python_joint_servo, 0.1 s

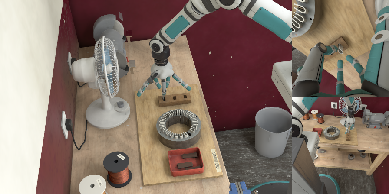R joints 36 55 84 0 41 57, 554 -353 101, 0 0 -100, -5 -100 0, 36, tips 0 -26 147, 113 -36 129, 15 21 147, -15 21 147, -112 -36 130. Torso joints 879. Camera 707 1025 1288, -4 -75 -66, -99 13 -9
arm.servo_j([0.623, 0.966, 1.466, 0.004, 0.708, 0.993])
arm.gripper.move(0.036)
arm.move_thumb(0.000, -0.026, 0.147)
arm.move_index(0.113, -0.036, 0.129)
arm.move_middle(0.015, 0.021, 0.147)
arm.move_ring(-0.015, 0.021, 0.147)
arm.move_little(-0.112, -0.036, 0.130)
torso.move(0.879)

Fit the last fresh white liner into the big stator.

arm.servo_j([0.621, 0.981, 1.459, 0.004, 0.701, 0.994])
arm.gripper.move(0.028)
arm.move_thumb(0.000, -0.022, 0.145)
arm.move_index(0.111, -0.036, 0.131)
arm.move_middle(0.013, 0.019, 0.145)
arm.move_ring(-0.013, 0.018, 0.145)
arm.move_little(-0.113, -0.036, 0.130)
